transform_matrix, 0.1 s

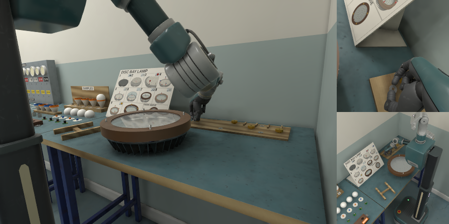R 524 -171 22, -7 7 -99, 71 70 0, 4, tips 18 32 107, 18 60 108, 6 43 70, -10 40 63, -21 39 56. Base. Camera -248 -545 249, 82 54 -21, 54 -84 -5
matrix: -0.699 0.711 -0.073 0.524 0.707 0.703 0.073 -0.171 0.104 0.000 -0.995 0.022; gripper: 0.004; thumb: 0.018 0.032 0.107; index: 0.018 0.060 0.108; middle: 0.006 0.043 0.070; ring: -0.010 0.040 0.063; little: -0.021 0.039 0.056
base: 0.000 0.000 0.000

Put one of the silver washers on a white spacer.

matrix: -0.705 0.705 -0.075 0.523 0.701 0.709 0.074 -0.170 0.105 0.000 -0.994 0.052; gripper: 0.000; thumb: 0.018 0.036 0.105; index: 0.019 0.055 0.106; middle: 0.006 0.043 0.067; ring: -0.010 0.040 0.060; little: -0.020 0.039 0.054
